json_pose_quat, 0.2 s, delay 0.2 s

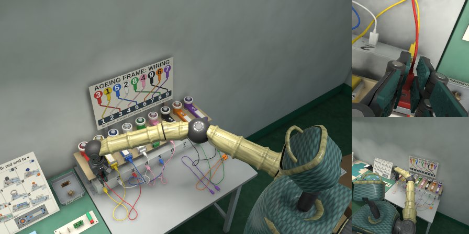R 894 253 144, 3 -5 -100, 21 98 -4, 12. Camera -10 711 1464, 49 -54 -68, -73 -69 2
{"arm": {"position": [0.894, 0.253, 0.144], "rotation": [0.019, 0.103, 0.994, -0.021], "gripper": 0.012}}

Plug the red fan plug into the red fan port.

{"arm": {"position": [0.902, 0.251, 0.145], "rotation": [0.021, 0.102, 0.994, -0.020], "gripper": 0.000}}
